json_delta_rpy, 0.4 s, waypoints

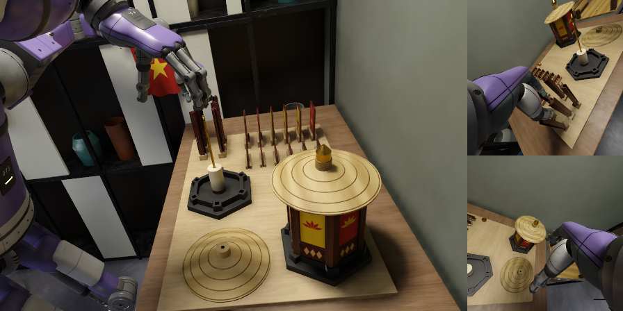R 460 -70 375, -1 0 -100, 94 -34 0, 96, tips 15 -12 123, 21 106 124, 4 106 125, -13 107 122. L 414 352 193, 0 0 -100, -87 50 0, 18, tips 15 -23 124, 15 -70 126, 6 -43 75, -10 -40 67. Base. Camera 588 -561 564, -8 84 -54, 99 0 -15

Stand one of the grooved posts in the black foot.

{"left": {"position": {"x": -0.2, "y": 0.0, "z": -22.8}, "rotation": {"roll": 0.4, "pitch": -0.1, "yaw": -0.7}, "grip": 0.11, "thumb": {"thumb_x": 0.1, "thumb_y": -5.9, "thumb_z": 0.0}, "index": {"index_x": 0.1, "index_y": 7.0, "index_z": 0.1}, "middle": {"middle_x": -0.1, "middle_y": -0.1, "middle_z": 0.5}, "ring": {"ring_x": 0.0, "ring_y": -0.8, "ring_z": -0.5}}, "base": {"forward": 0.2, "left": -0.3, "turn_left": 0.0}}
